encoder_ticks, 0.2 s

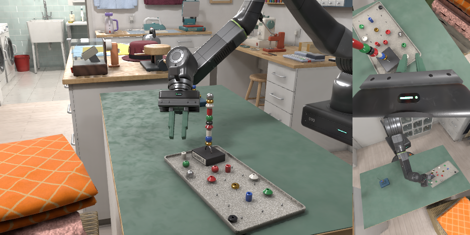R joints 15 61 69 -124 -51 -110, 757 0 67, 35 58 -73, 84 -54 -2, 22. Torso joints 434. Base. Camera 1128 736 407, -42 -84 -34, -89 45 0
2220,2746,2836,641,1462,799,22,434,0,0,2048

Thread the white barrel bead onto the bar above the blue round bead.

2210,2762,2808,623,1406,752,22,434,0,0,2048
